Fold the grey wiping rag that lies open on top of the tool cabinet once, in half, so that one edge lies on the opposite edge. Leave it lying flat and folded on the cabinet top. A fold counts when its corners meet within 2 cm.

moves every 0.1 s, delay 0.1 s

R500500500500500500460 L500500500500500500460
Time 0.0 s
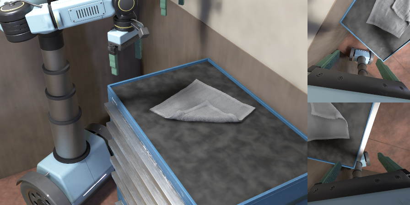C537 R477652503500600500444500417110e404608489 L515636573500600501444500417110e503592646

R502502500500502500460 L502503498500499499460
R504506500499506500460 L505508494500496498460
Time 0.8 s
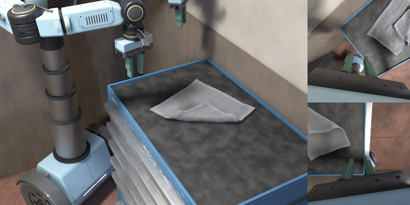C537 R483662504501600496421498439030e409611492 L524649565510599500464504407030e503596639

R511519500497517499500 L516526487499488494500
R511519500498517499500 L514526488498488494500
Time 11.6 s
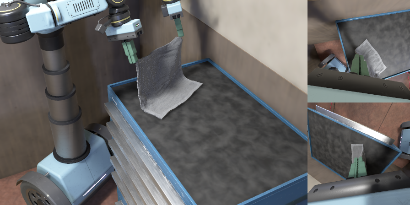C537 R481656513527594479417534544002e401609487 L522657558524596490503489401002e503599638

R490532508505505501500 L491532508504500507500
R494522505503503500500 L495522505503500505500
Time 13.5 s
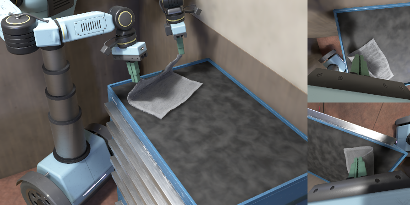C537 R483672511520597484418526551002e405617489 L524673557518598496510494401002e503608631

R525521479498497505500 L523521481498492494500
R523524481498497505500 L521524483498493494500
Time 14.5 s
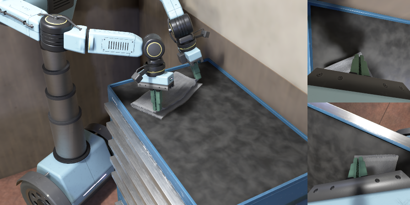C537 R501691496507598480411515544011e423626508 L539692543533594495529485406010e496621614

R500500500 L500500500
R500499500 L500499500
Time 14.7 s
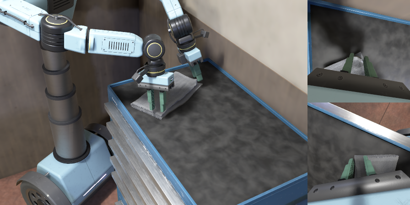C537 R501691496507598480411515544030e423626509 L539692543533594495530484406030e496621614

R500494500 L500494500
R499488500 L499487500
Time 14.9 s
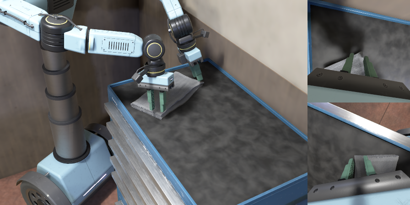C537 R501691496507598480411515544030e423626509 L539692543533594495530485406030e496621614

R495480497 L495480498
R491473495 L490473495
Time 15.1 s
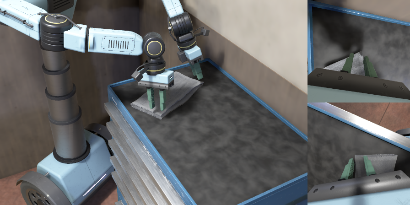C537 R501689496506598480411515544030e423625508 L539690543533594495530484406030e497620615

R484466491 L483466491
R479462489 L478463489
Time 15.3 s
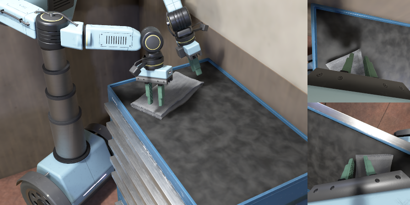C537 R499683495507598480411515544030e421622504 L537684542533594495530484406030e497616615

R478464489 L478464488
R481468490 L481468489
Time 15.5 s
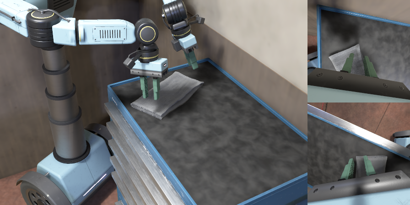C537 R494674492507598480411515544030e416617499 L532675540533594495530484406030e497611615

R487478493 L486478493
R492487496 L492487496
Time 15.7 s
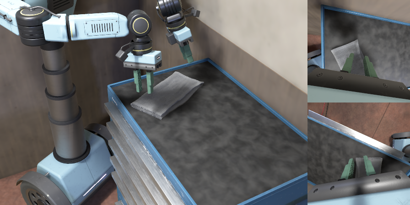C537 R490667490507598480411515544030e411614495 L528668538533594495530484406030e496607614

R497494499 L497495498
R499498499
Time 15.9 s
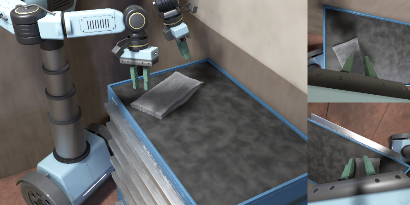C537 R488664489507598480411515544030e410612493 L526665537533594495530484406030e495606613

L500500500
hold
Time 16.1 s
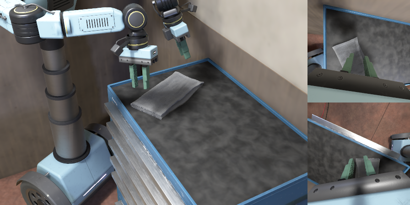C537 R488663489507598480411515544030e409612493 L526664537533594495530485406030e495605613

hold
hold
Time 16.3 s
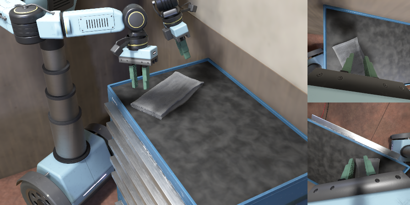C537 R488663489506598480411515544030e409612493 L526664537533594495530485406030e495605613

hold
hold
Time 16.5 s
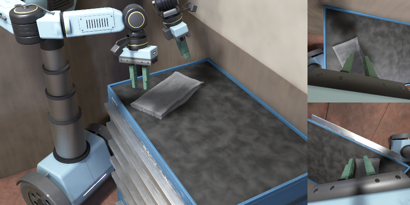C537 R488663489506598480411515544030e409612493 L526664537533594495530485406030e495605613

hold
hold
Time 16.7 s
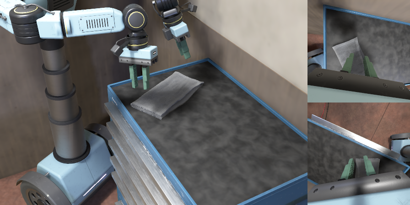C537 R488663489506598480411515544030e409612493 L526664537533594495530485406030e495605613

done
